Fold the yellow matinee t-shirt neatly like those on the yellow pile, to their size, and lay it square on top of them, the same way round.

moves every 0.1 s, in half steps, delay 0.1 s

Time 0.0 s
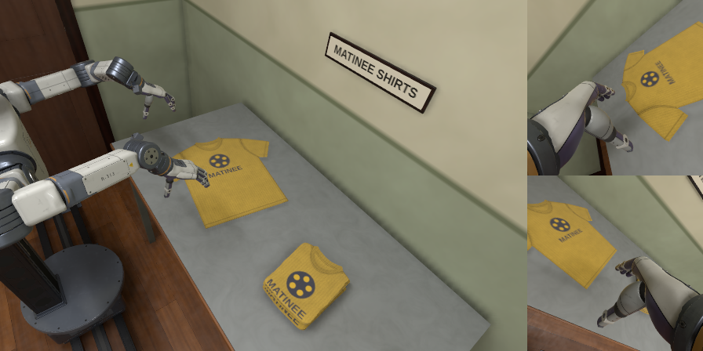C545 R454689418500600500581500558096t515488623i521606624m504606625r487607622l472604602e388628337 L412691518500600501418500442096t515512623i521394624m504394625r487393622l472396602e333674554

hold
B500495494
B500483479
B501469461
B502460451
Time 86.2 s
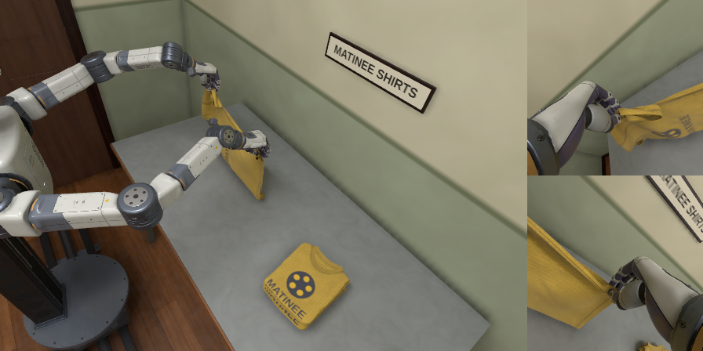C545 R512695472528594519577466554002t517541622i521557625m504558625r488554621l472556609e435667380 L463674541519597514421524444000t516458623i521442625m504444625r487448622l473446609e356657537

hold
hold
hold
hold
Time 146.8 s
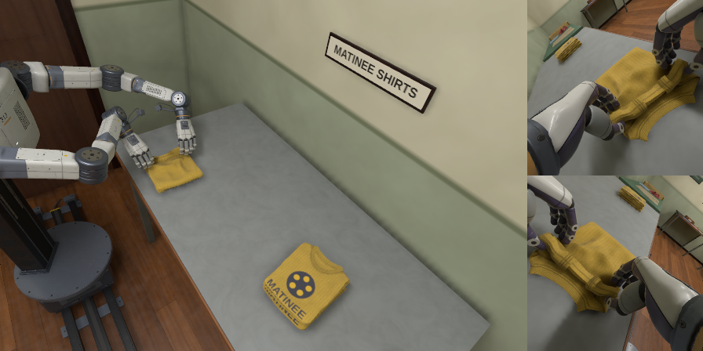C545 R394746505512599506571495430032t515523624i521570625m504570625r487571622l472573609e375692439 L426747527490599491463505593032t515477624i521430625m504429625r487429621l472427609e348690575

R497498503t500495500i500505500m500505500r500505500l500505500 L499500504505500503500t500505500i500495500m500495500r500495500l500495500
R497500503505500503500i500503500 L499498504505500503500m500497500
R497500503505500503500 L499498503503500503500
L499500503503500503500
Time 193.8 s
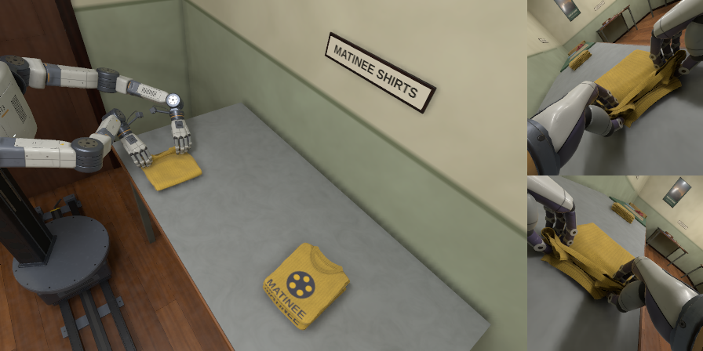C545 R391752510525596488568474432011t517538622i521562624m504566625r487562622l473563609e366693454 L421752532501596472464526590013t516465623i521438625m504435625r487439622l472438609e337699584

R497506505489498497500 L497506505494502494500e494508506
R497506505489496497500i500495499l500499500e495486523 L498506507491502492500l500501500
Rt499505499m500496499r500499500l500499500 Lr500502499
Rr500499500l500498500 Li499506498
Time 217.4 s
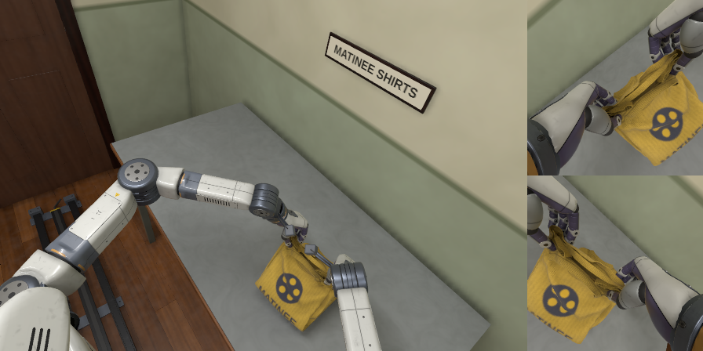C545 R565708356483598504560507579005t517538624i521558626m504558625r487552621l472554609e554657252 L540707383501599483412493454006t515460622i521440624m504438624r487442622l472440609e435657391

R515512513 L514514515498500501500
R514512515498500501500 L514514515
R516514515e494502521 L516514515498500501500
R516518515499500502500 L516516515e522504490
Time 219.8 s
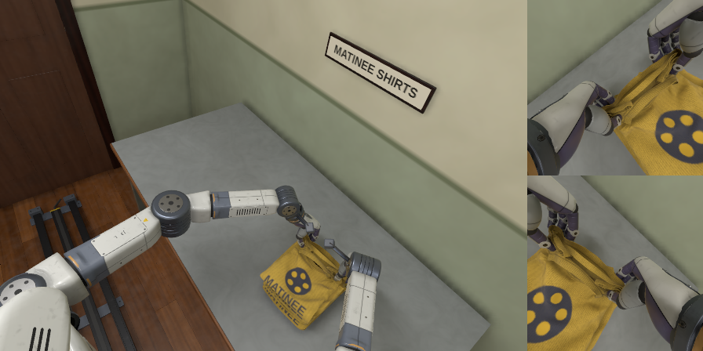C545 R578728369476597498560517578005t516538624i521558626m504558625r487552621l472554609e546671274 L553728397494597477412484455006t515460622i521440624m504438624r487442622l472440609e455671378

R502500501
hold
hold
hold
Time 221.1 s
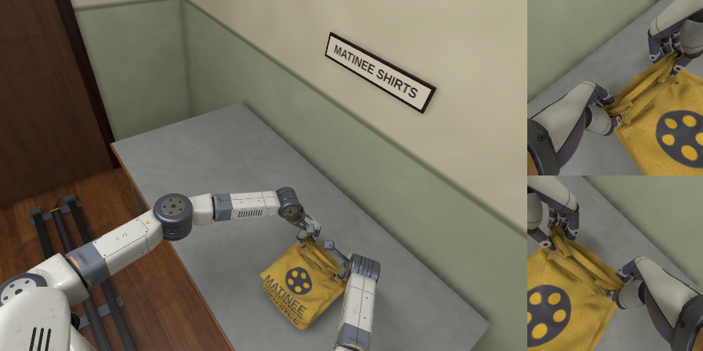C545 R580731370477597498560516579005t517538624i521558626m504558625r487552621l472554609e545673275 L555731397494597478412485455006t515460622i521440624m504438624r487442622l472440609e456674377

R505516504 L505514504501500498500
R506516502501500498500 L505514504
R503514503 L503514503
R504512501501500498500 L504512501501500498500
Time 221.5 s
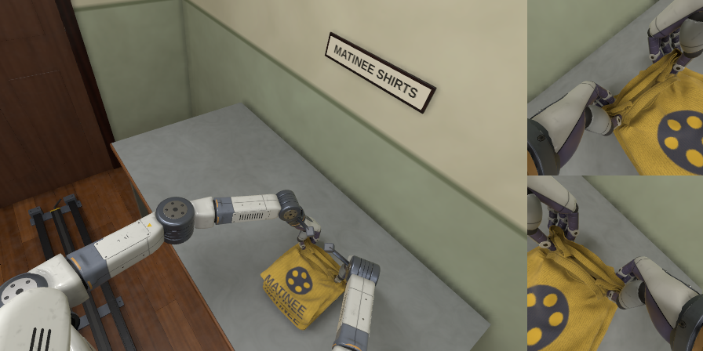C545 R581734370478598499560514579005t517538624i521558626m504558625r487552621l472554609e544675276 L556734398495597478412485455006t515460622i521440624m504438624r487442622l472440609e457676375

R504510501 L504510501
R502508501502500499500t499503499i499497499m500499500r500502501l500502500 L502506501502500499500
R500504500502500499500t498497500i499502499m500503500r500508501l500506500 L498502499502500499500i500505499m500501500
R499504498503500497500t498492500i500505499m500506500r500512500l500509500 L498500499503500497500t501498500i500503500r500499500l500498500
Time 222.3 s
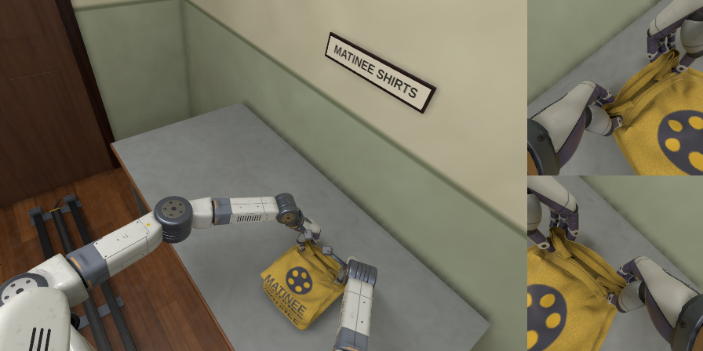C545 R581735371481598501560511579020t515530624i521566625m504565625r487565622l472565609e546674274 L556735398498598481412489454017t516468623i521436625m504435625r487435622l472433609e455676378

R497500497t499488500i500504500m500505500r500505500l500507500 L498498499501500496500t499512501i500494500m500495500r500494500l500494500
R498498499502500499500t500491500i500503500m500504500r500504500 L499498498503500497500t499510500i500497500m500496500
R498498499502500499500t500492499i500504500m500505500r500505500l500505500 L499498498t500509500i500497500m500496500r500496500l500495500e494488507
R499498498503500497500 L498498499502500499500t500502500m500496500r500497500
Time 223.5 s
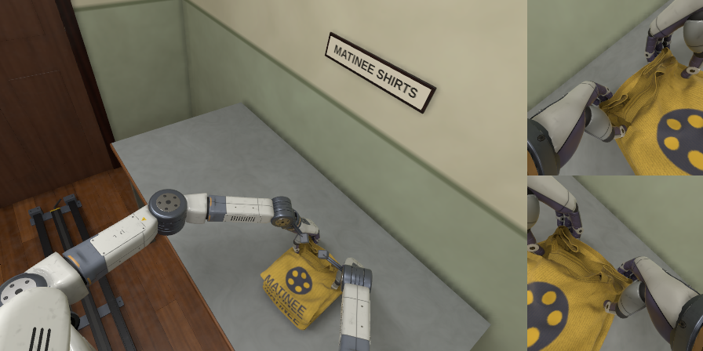C545 R580735370485599505561505579044t515517624i521576625m504576625r487577622l472579609e548673270 L555735397503599485411495454045t515483625i521424625m504424625r487423622l472421609e451674381

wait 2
R499500502502500499500 L501500498501500498500
R497500503505500497500 L501500496501500496500
R497502503507500498500 L501500496500500494500
R499502504507498496500 L504502495500500492500
R501502504509498497500 L503502497503500490500
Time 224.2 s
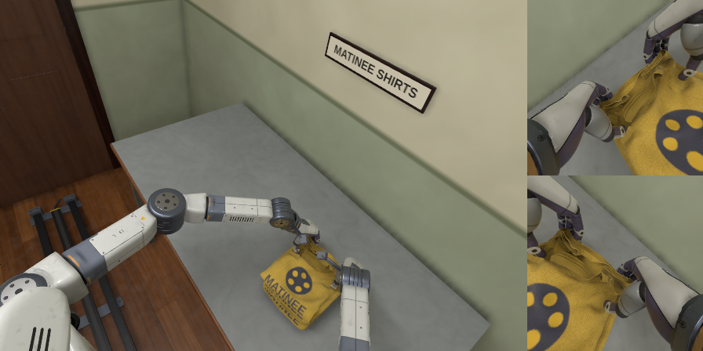C545 R580735370486599509561502579044t515517624i521576625m504576625r487577622l472579609e549673268 L555734397506599485411498454045t515483625i521424625m504424625r487423622l472421609e449674383

R500502506509498497500t500501500r500496500l501496500 L502502499503502490500t500499500i500501500r500501500l500501500
R502502509509500497500r500499500l501500500 L502500501503502490500
R502500509507500496500r500496500l500496500 L504502501502502492500t500498500i501500500r500503500l500503500
R505500510505500497500t500506500i500497500m500498500r500496500l500496500 L507502504502500494500t500499500i500501500m500501500r500501500l501501500
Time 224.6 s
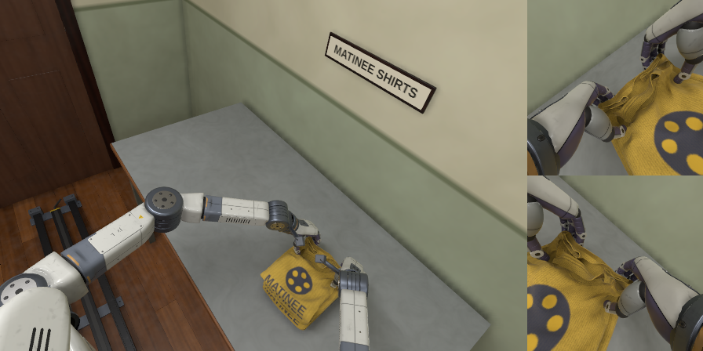C545 R580735372489598515560495580044t515517624i521576625m504576625r487575622l473577610e549674267 L556735396512598487411505455044t515483625i521424625m504424625r487424622l472422609e447675384

R509500511505498497500t501511498i500494499m500497499 L510500507502500494500t500499500i500500501r500503500l501503500
R511500514506498495500t501515497i500492499m500496499 L514500510504502493500t500494499i500503500m500502500r500504500l500504500
R510500515506498495500t500511498m500496499r500497500l500497500 L515500513504502493500t501489498i500505499m500503499r500505500
R512500516506498495500t500503500m500497500r500497500l500497500 L517502513504502495500t501486498i500507499m500504499l500504500
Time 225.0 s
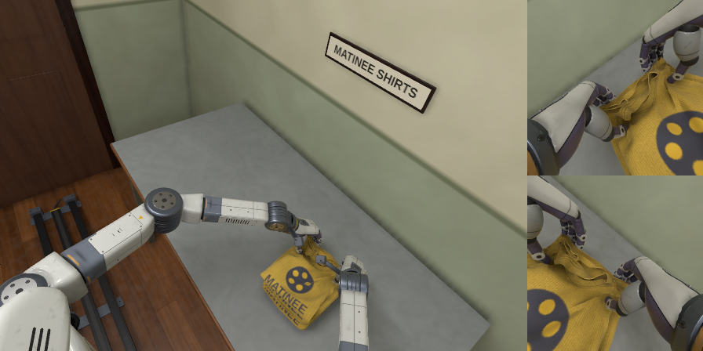C545 R582735375492598518559490580027t516529622i521570624m504573624r487571622l473573610e548676268 L559735398517598489411510456039t515480624i521426626m504425625r487428622l472426609e448676383

R513502514506500495500t499499501i500500501r500497500l500497500 L517500511504500495500t500491498r500503500
R513502512t499496501i500502501m500500501r500500499l500500499 L516502511504500495500t500498500i500502500m500502500r500503500l500503500
R513502512503500497500t499494501i500503501m500501501r500503500l500503500 L513502512m500502500r500503500l500503500
R513502514t499493501i500503500m500502501r500505500l500505500 L513502512501500496500t500503501i500499500m500501500r500501500l500501500
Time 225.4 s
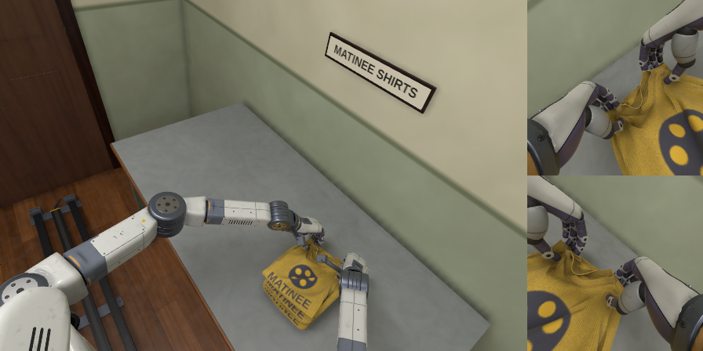C545 R584735378494598521558486580028t515528623i521569625m504571625r487568621l472570609e547677271 L562735400520598491411514457025t516470623i521431625m504429625r487432622l472429609e451678381

R513504512503500497500m500501500 L513504514503500497500t499505501i500498500m500500501r500497500l500497500
R513506512t500497501 L513506514t499507501i500497501m500498501r500495500l500495500
R515506513503500497500 L513504514502500499500m500499501
R515508513t499501500 L514504515t499504501
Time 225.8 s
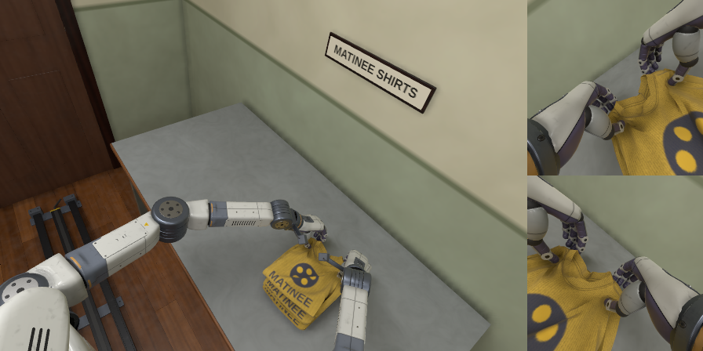C545 R587735380495597523558484580037t516520625i521572625m504572625r487573622l472575609e545679275 L565735403522597492411516457033t516476624i521429625m504428625r487429622l472427609e454680378

R517510513503500497500t499503499r500497500l500497500 L514508517503500497500i500501500
R516510515t498505499r500496500l500496500 L514508517
R517510513501500496500t499508499i500498500m500499500r500495500l500495500 L514510517503500497500t498500500m500501500l500501500
R515512513t499513498i500495499m500497499 L513512514
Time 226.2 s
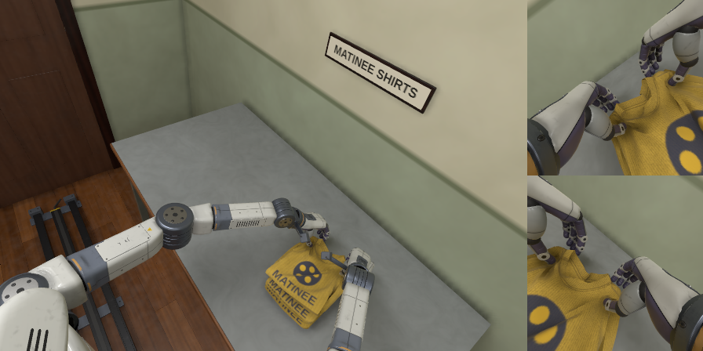C545 R590735383497597524557482580036t516521624i521572625m504572625r487570622l472572609e541681279 L567735406523597493411518457036t516480625i521429626m504428626r487428622l472426609e458681374

R512512510501500496500t500515497i500493499m500496499 L509510511t497498500
R508508507r500498500l500498500 L508508509
R508502507t499504499i500498500r500498500l500498500 L506504508501500498500t497498500
R505492506t499499501m500499500r500497500l500497500 L505496506
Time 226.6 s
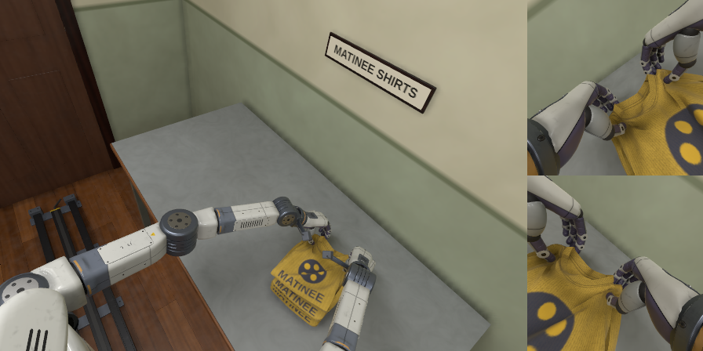C545 R592736384499597525557480580018t517534622i521565624m504569624r487567622l472569609e539682282 L569735407524597494412519457034t515478625i521429626m504429626r487428622l472427609e460682371

R503484503t499496502i500501501m500499501 L503490505
R504480501t499496502r500498500l500498500 L501484502t498498499
R502482501502500501500r500498500l500498500 L502482501
R500488500m500498500r500497500l500497500 L500486500t500500499
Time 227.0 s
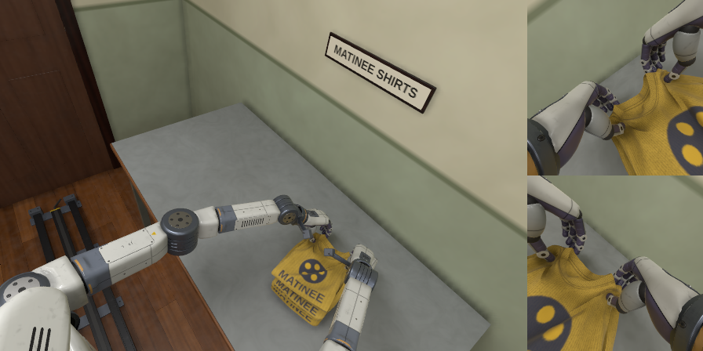C545 R592733385499597525557480580022t516530624i521566625m504568625r487564622l472566609e540680282 L569733408525597494412520457033t513477624i521429626m504429626r487428622l472427609e460680372

Ri500499500 Lt501501500
hold
R499500502r500499500
Rl500499500 Lt501501501i500499500m500499500l500499500
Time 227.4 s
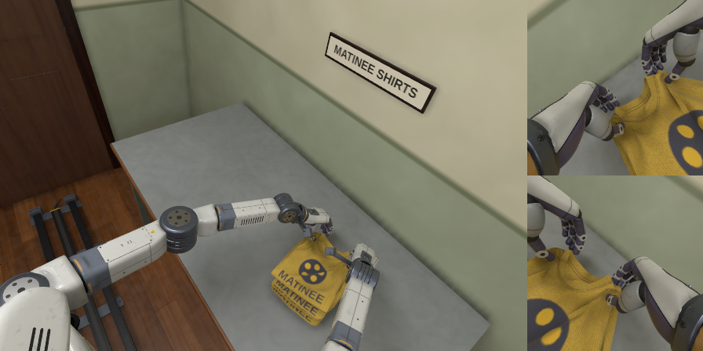C545 R592732385499597525557480580021t516530624i521566625m504566625r487561622l472563609e540680281 L569731408525597494412520457033t514477624i521429626m504429626r487428622l472427609e459680372

Rt500498500i500501500m500501500r500502500l500502500 L502500501
R502498501t500496500i500503500m500503500r500506500l500506500 L502498501t501502500i500498500m500497500r500498500l500498500
R502494501t500492500i500507500m500507500r500510500l500510500 L502496501l500498500
R501492502t500495500i500504500m500504500 L504492501t500503500i500497500m500497500r500497500l500497500
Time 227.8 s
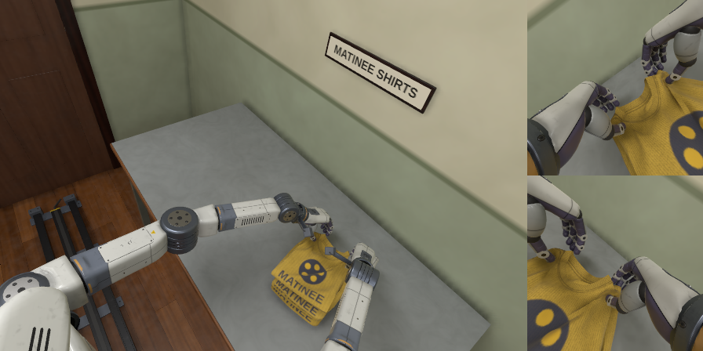C545 R592731385499597525557480580026t515527624i521567625m504568625r487565622l472567609e540680282 L570731408525597494412520457037t515479625i521427626m504427626r487427622l472425609e460680372

R501490502t500493500i500506500m500506500r500509500l500509500 L502490501
R502490501 L502488501t500503500i500497500m500498500r500497500l500497500
R502484499t500495500i500505500m500505500r500505500l500505500 L499484502
R500478500t500496500i500504500m500504500r500504500l500504500 L500478500t500503500i500498500m500497500r500497500l500497500
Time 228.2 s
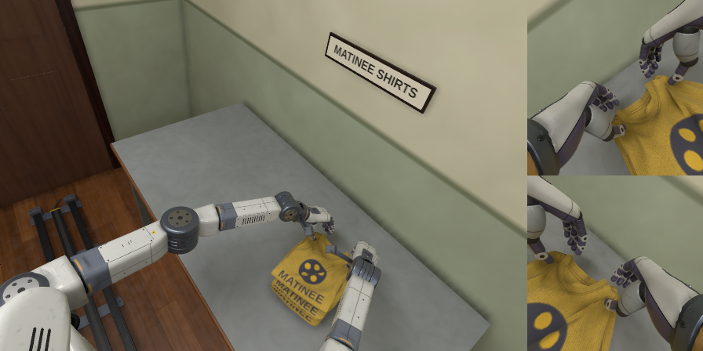C545 R593729385499597525557480580040t515520624i521574625m504574625r487575622l472577609e540678282 L570729408525597494412520457042t515482625i521424626m504425626r487424622l472422609e460679372

R498470499 L498470499t500502500
R496466499t500497500i500503500m500503500r500503500l500503500 L497464497t500503500i500497500m500497500r500498500l500497500
R497462497e512472489 L495462496
R495462496t500497500i500503500m500502500r500503500l501502500 L495460496t500503500i500497500m500498500r500498500l500498500e489470517
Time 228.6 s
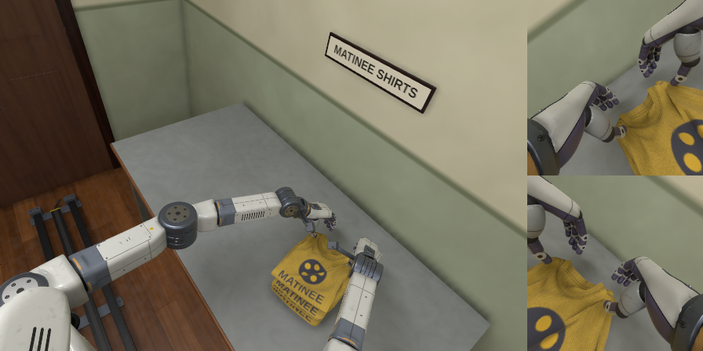C545 R592723385499597526557480580047t515516624i521578625m504578625r487579622l472581610e542674280 L570723408525597494412520457048t515485625i521422626m504422626r487421622l472419609e458675375

R493466494 L495466496
R492474493i500501500m500501500 L493472496
R492482491496500501500 L488484490499498504500
R489488488493500504500 L487488488498496508500
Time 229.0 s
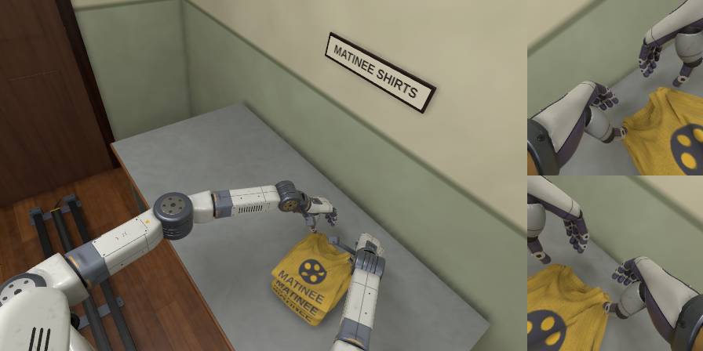C545 R591716384499597525557480580051t515514624i521580625m504580625r487581622l473582610e544670277 L568716407525597494412520457052t515487625i521420626m504420626r487420622l472418609e455670378

R483490480492498506500 L480490482496496507500
R479490473493498504500 L474492476496498507500
R474492467493498504500 L465490471496496507500
R470492462493500504500 L460492465497496510500
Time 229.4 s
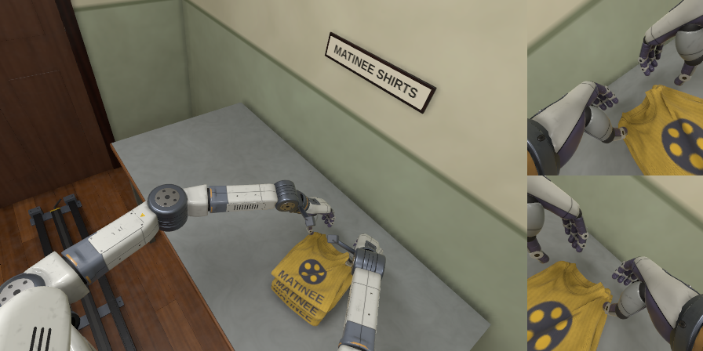C545 R587714379496598520557486581052t515514624i521580625m504580625r487581622l473582610e548667271 L563714403520598493412514454052t515487625i521420626m504420626r487420622l472418609e450666383

R467494455493500504500 L455494462497496510500
R464494452493498504500 L452496457496498507500e461472526
R463496449494498505500e520478447 L451496454496498507500e460472524
R462496451494498505500 L451496454496498507500e465474519
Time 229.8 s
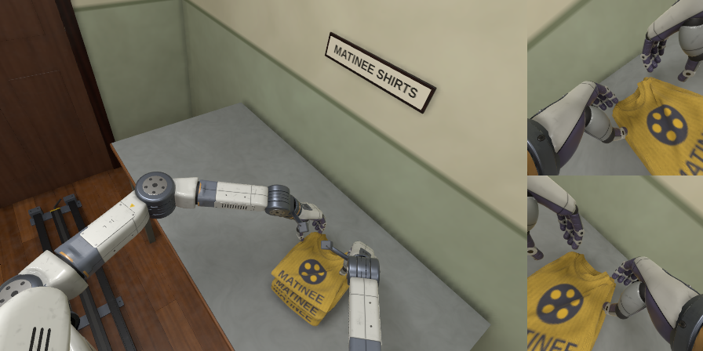C545 R580713370493599515557491582052t515514624i521580625m504580625r487581622l473582610e552662260 L554713395515598491413509452052t515487625i521420626m504420626r487420622l472418609e441660388

R463498449493498504500 L449498454496498507500
R462498451493498504500 L450498456496498507500
R464498452494500505500 L454500459498498508500
R467498457494500505500 L457498462498498506500
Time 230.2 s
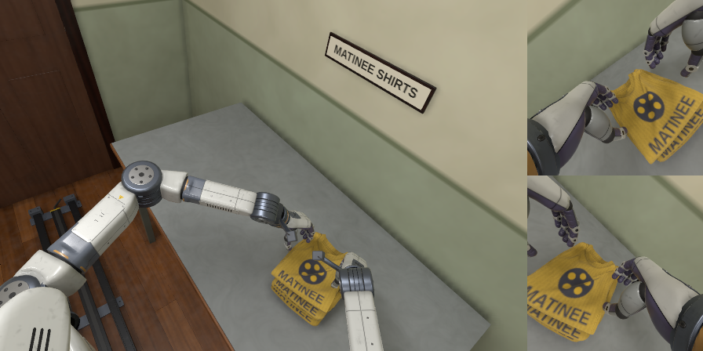C545 R572712359491599511556496583052t515514624i521580625m504580625r487581622l473582610e555659250 L543712385511599489414504450052t515487625i521420626m504420626r487420622l472418609e434657392

R470500460 L461500463496498505500
R475500465495498503500 L467500469e479486506
R485500479 L480500482499500504500
L492500493
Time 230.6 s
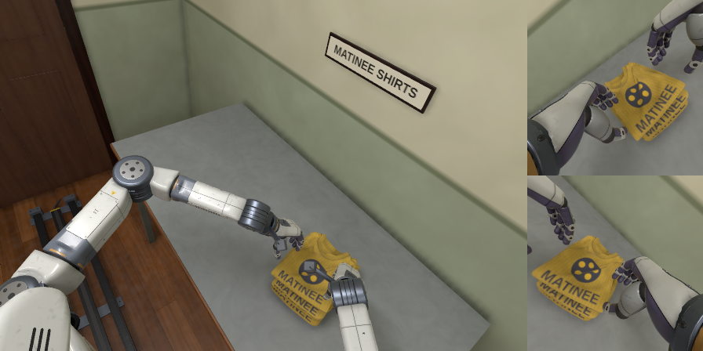C545 R566712351489599508556500583052t515514624i521580625m504580625r487581622l473582610e556658244 L535712378508599488414501449052t515487625i521420626m504420626r487420622l472418609e429654393

R500502500
hold
R499500502
R505500510500502500500
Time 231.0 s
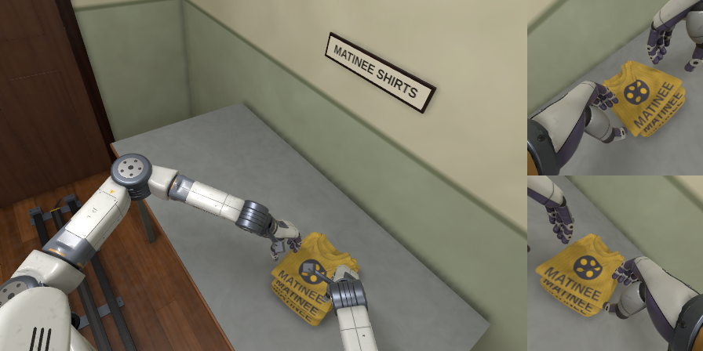C545 R566712351488599508556500583052t515514624i521580625m504580625r487581622l473582610e556659244 L535712378507599488414500449052t515487625i521420626m504420626r487420622l472418609e429654393

R513502519e496494522
R521504527499502498500
R524504532r500499500
R525508536499502498500
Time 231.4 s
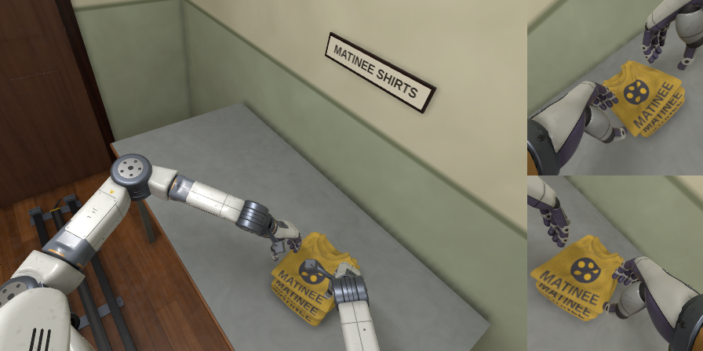C545 R569713355489599507557500582052t515514624i521580625m504580625r487581622l473582610e555658249 L535712378507599488414500449052t515487625i521420626m504420626r487420622l472418609e430654393

R527508537t500501500
R527510537499502498500i500499500m500499500
R529512538499502498500m501500500l500499500
R526512539499502498500t500505500i500497500m500499500
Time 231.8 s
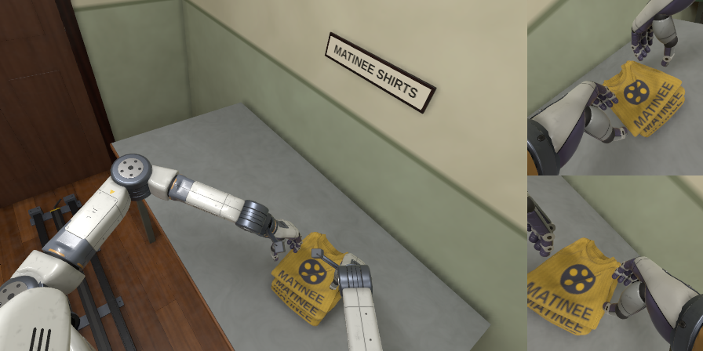C545 R574715362490599506558501582051t515514624i521580625m504580625r487580622l473582610e553661259 L535712378507599488414500449052t515487625i521420626m504420626r487420622l472418609e430654393

R526514539499504498500t500501500i500499500r500499500
R525516535499504496500
R524518532499504496500m500499500
R521520529
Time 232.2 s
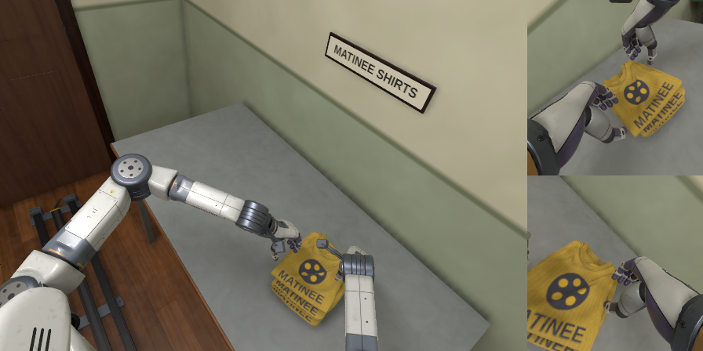C545 R580718370492600505560500580048t515516624i521578625m504579625r487579622l473581610e549664269 L535712378507599488414500449052t515487625i521420626m504420626r487420622l472418609e430654393

R519520528499502498500m501500500r500499500l500499500
R516518523499504496500i500499500m500499500
R513520519497504495500t500501500m500500501
R509520511m500499500
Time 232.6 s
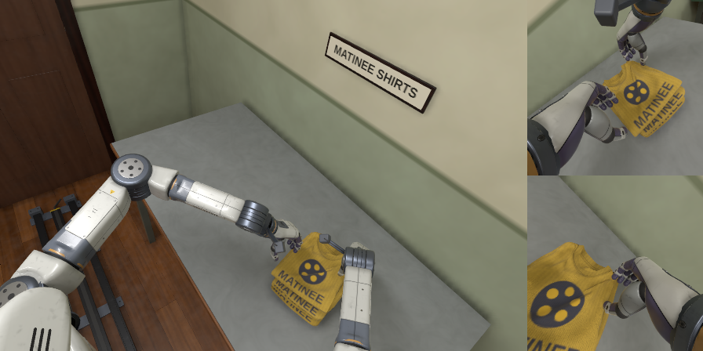C545 R584722375494600504561500579048t515515624i521578625m504578625r487579622l473581610e544668277 L535712378507599488414500449052t515487625i521420626m504420626r487420622l472418609e430654393

R506522508499502498500
R505522506
R505522504
R503522503
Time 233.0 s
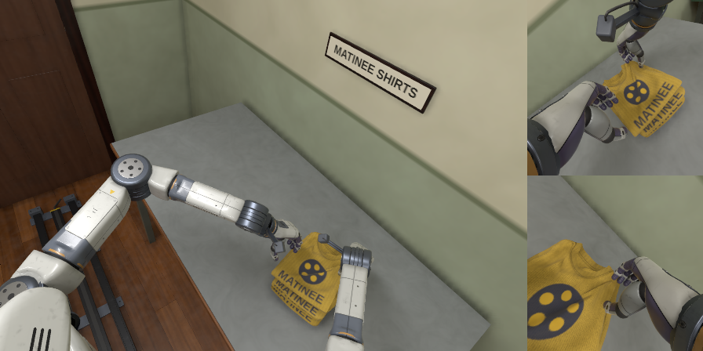C545 R585726377496600503562500578047t515516624i521578625m504578625r487579622l473581610e542671280 L535712378507599488414500449052t515487625i521420626m504420626r487420622l472418609e430654393

R501524502e494506505
R501522502
R501518502
R500518500
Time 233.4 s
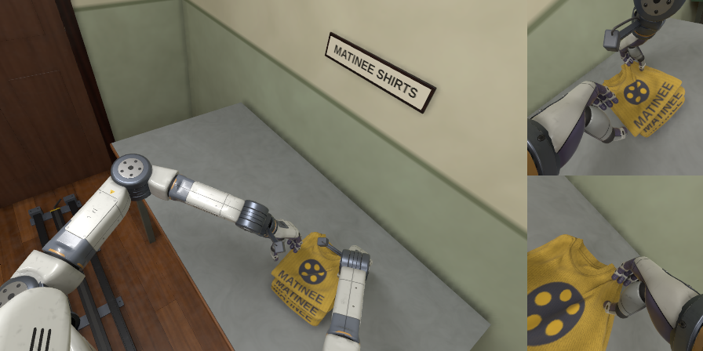C545 R586731378496600503562500578047t515516624i521578625m504578625r487579622l473581610e541672281 L535712378507599488414500449052t515487625i521420626m504420626r487420622l472418609e430654393

R501516498
R501510498
R501504496
R504502495
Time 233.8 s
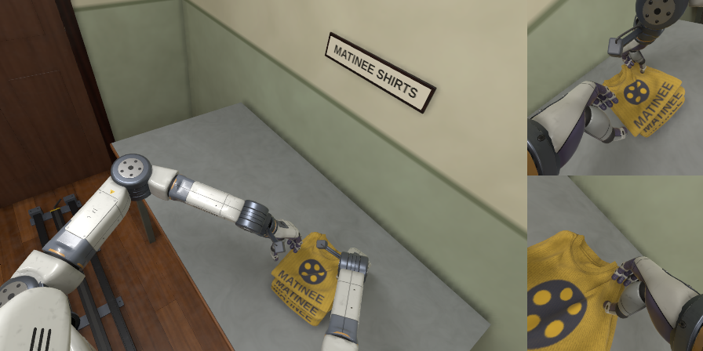C545 R586734377496600503562500578047t515516624i521578625m504578625r487579622l473581610e541674281 L535712378507599488414500449052t515487625i521420626m504420626r487420622l472418609e429654393

R505500491
R503500490
R503500490
R503502490
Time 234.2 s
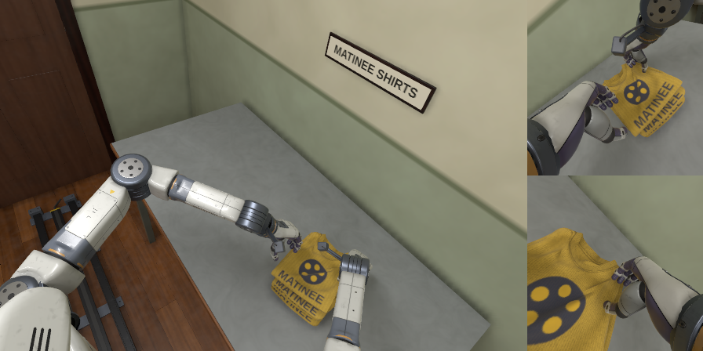C545 R586734376496600503562500578046t515516624i521578625m504578625r487579622l473581610e543673279 L535712378507599488414500449052t515487625i521420626m504420626r487420622l472418609e429654393

R505500489
R505500489
R503500490
R502500492
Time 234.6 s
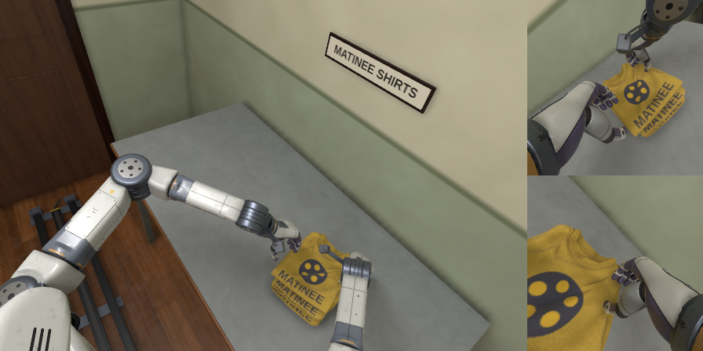C545 R587734373496600503562500578046t515516624i521578625m504578625r487579622l473581610e544673276 L535712378507599488414500449052t515487625i521420626m504420626r487420622l472418609e429654393

R502500494
R501494496
R501488498
R501482498
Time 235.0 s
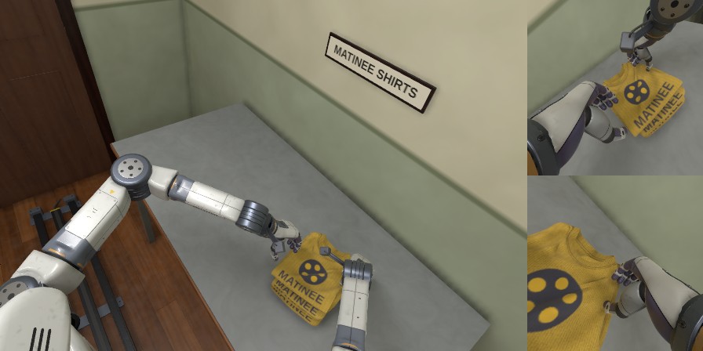C545 R587733372496600503562500578046t515516624i521578625m504578625r487579622l473581610e545672275 L535712378507599488414500449052t515487625i521420626m504420626r487420622l472418609e429654393

R500480500
R500476500
R501476498
R501476498
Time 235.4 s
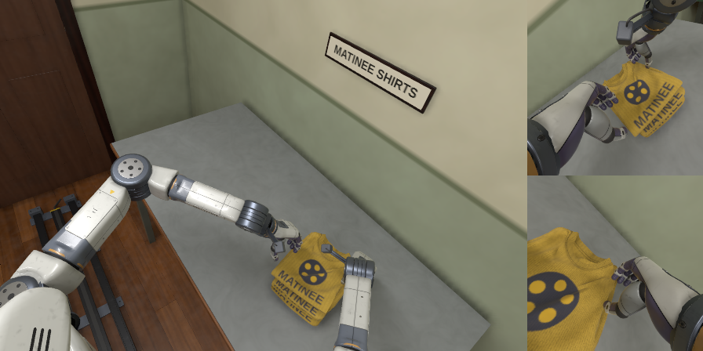C545 R587729372496600503562500578046t515516624i521578625m504578625r487579622l473581610e546670274 L535712378507599488414500449052t515487625i521420626m504420626r487420622l472418609e429654393

R501478498
R501480498
R501484498
R500490500
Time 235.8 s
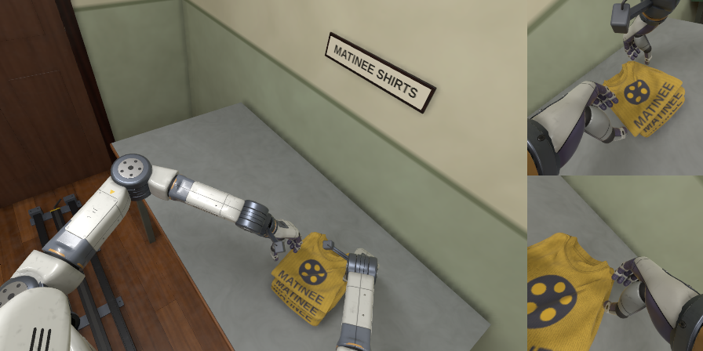C545 R588724372496600503562500578046t515516624i521578625m504578625r487579622l473581610e546668273 L535712378507599488414500449052t515487625i521420626m504420626r487420622l472418609e429654393

hold
hold
R488500497 L495498503500498500500m500499500r500499500l500499500
R479500494t500501500r500499500l500499500e508486486 L489498503t500501500i500499500r500498500l500498500
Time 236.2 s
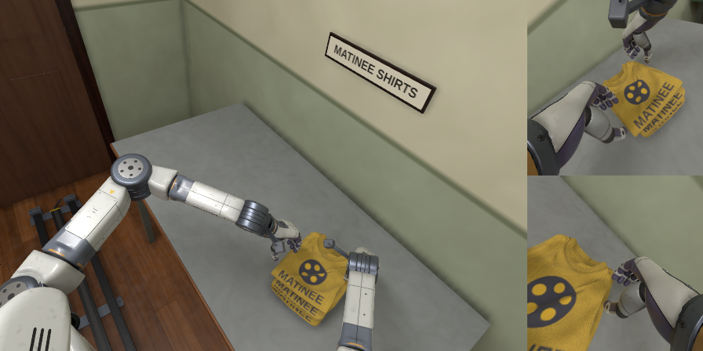C545 R587724372496600503562500578046t515516624i521578625m504578625r487579622l473581610e547668273 L535712378507599488414500449052t515487625i521420626m504420626r487420622l472418609e429654393

R472500490498500501500i500499500m500499500 L484496504502498501500
R468502488497500503500m499500500r500499500l500499500 L480496503503498503500t500502500i500498500m500498500r500498500
R466504488497500503500t500505500i500497500m500499500r500499500 L480496504503496503500
R466504488497500503500t500499500i500500501m499500500r500499500l500499500 L478496504501496502500t500502500i500498500m500498500r500498500l500498500
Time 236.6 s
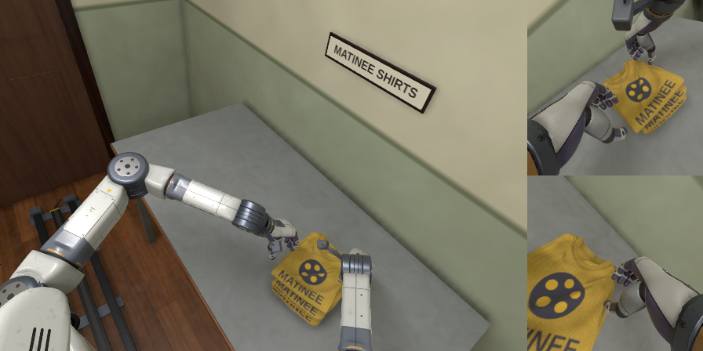C545 R581724370495600502562502578045t515517624i521577625m504577625r487578622l473580609e548665269 L531712379506599490415500447055t515488625i521418626m504418626r487418622l472416609e427653394

R468504488t500504500i500498500m500498500 L476494503502496501500
R467506490497500503500t499500500i500499500m501500500r500499500l500499500 L474494505504494501500t500502500i500498500m500498500r500498500l501498500
R471508492497500503500t500499500m500499500r500499500l500499500 L471494506503494503500
R477510493495500503500t500499500m500499500r500499500 L471494506503496503500t500502500i500498500m500498500r500498500l500498500
